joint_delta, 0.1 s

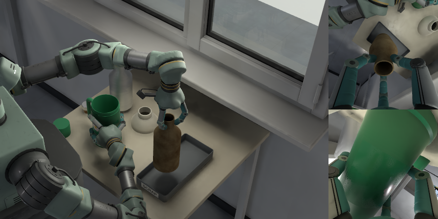R joints 38 18 -69 98 -115 21 55, 445 175 96, 22 96 -18, -97 22 -1, 102, tips 0 -83 143, 30 37 148, -31 34 146. L joints 101 -13 -81 50 -131 127 103, 530 -129 298, -1 1 -100, 10 99 1, 35, tips 0 27 146, 21 -13 146, -22 -12 146. Torso joints 285. Base. Camera -228 -1083 1509, 44 57 -69, 80 -59 3

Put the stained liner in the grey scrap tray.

R498502496497515492492485t497554505i499456494m521454484 L435506498539479451554485t500480491i475514486m526516485 B500500500
